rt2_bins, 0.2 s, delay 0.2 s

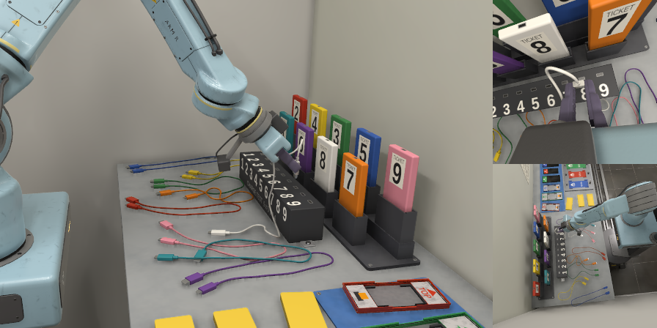R 584 97 928, 71 -4 -71, -6 -100 -1, 14. Base. Camera 254 -732 1212, 27 91 -31, 96 -27 3

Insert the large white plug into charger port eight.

0 129 128 122 128 126 129 255 128 128 128
